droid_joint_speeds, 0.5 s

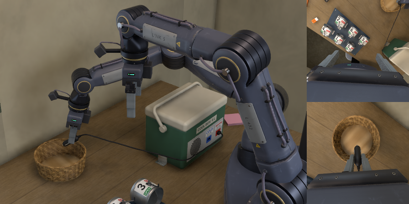R joints 18 67 38 52 -60 64 16, 691 -239 928, 21 1 -98, 7 -100 0, 20. L joints -39 32 -2 71 -15 90 39, 446 -1 1219, 0 0 -100, 0 -100 0, 110. Torso joints 587. Base. Camera 301 1089 1828, 7 -87 -48, -99 -10 2

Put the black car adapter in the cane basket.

[-0.09, 0.32, -0.07, -0.40, 0.06, 0.17, -0.17, 0.99, 0.00, 0.00, 0.00, 0.00, 0.00, 0.00, 0.00, 0.00, 0.000, 0.000, 0.000, 0.000]
